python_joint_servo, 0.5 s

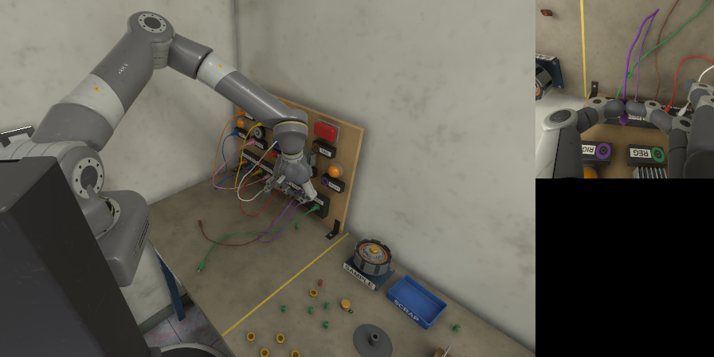R joints 11 65 -63 110 -76 -65 35, 369 -473 201, 17 -12 -98, 70 72 3, 0, tips 0 -12 158, 30 95 176, 0 11 160, -30 108 170. Torso joints 935. Base. Camera -367 -329 798, 82 -6 -58, -7 -100 0
arm.servo_j([0.198, 1.137, -1.108, 1.913, -1.330, -1.142, 0.605])
arm.gripper.move(0.000)
arm.move_thumb(0.000, -0.012, 0.158)
arm.move_index(0.030, 0.095, 0.176)
arm.move_middle(0.000, 0.011, 0.160)
arm.move_ring(-0.030, 0.108, 0.170)
torso.move(0.935)
base.move(0.000, 0.000, 0.000)

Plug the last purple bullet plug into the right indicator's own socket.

arm.servo_j([0.308, 1.188, -1.096, 1.705, -1.356, -1.158, 0.768])
arm.move_thumb(0.000, -0.005, 0.153)
arm.move_middle(0.000, 0.000, 0.155)
torso.move(0.934)
